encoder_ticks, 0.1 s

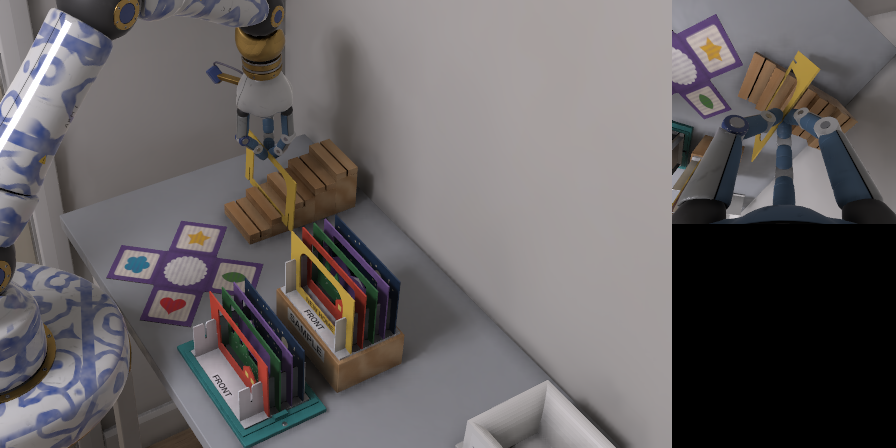R joints -40 39 3 82 -4 55 25, 474 361 908, 6 2 -100, 94 33 6, 0, tips 0 -10 146, 6 4 147, -5 3 147. Torso joints 500. Base. Camera 267 -954 1888, 18 74 -65, 98 -21 4
1594,2495,2081,2986,2001,2677,2331,0,0,-10,146,6,4,147,-5,3,147,500,0,0,2048

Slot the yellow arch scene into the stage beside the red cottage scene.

1596,2468,2083,2965,2003,2725,2328,0,0,1,141,-7,-3,138,10,-5,137,501,0,0,2048
